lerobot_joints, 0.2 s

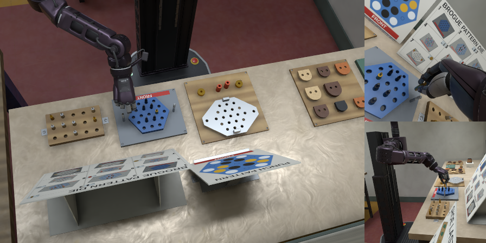R joints 72 79 -89 127 37 -58 69, 455 -287 908, 9 -1 -100, 99 -9 9, 1, tips 13 32 104, 21 46 105, 5 46 105, -8 35 47, -18 35 43. Torso joints 647. Base. Camera 964 -362 1908, -38 20 -90, 29 95 9
{"j1.pos": 72.4, "j2.pos": 79.2, "j3.pos": -88.8, "j4.pos": 126.8, "j5.pos": 37.4, "j6.pos": -58.4, "j7.pos": 69.2, "grip.pos": 1, "thumb_x.pos": 12.9, "thumb_y.pos": 32.4, "thumb_z.pos": 104.3, "index_x.pos": 20.5, "index_y.pos": 46.0, "index_z.pos": 105.3, "middle_x.pos": 5.2, "middle_y.pos": 46.3, "middle_z.pos": 105.2, "ring_x.pos": -8.0, "ring_y.pos": 35.2, "ring_z.pos": 47.1, "little_x.pos": -18.3, "little_y.pos": 35.3, "little_z.pos": 42.9, "t1.pos": 646.6, "forward.pos": 0.0, "left.pos": 0.0, "turn_left.pos": 0.0}

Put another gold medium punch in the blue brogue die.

{"j1.pos": 71.9, "j2.pos": 75.1, "j3.pos": -92.2, "j4.pos": 127.7, "j5.pos": 32.8, "j6.pos": -59.0, "j7.pos": 73.3, "grip.pos": 0, "thumb_x.pos": 13.9, "thumb_y.pos": 42.8, "thumb_z.pos": 100.9, "index_x.pos": 18.9, "index_y.pos": 40.0, "index_z.pos": 103.2, "middle_x.pos": 4.9, "middle_y.pos": 41.1, "middle_z.pos": 102.9, "ring_x.pos": -8.0, "ring_y.pos": 34.9, "ring_z.pos": 47.2, "little_x.pos": -17.9, "little_y.pos": 34.9, "little_z.pos": 42.9, "t1.pos": 646.0, "forward.pos": 0.1, "left.pos": 0.1, "turn_left.pos": 0.0}
